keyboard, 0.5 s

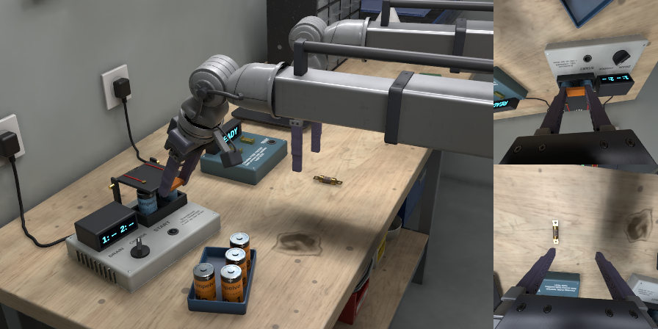R 102 510 977, 0 100 0, -49 0 -87, 80. L -142 481 831, -37 88 30, -62 0 -78, 36. Camera 597, -2 47 88, 100 3 0

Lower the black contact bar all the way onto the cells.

L> f3 k1 l1 x6
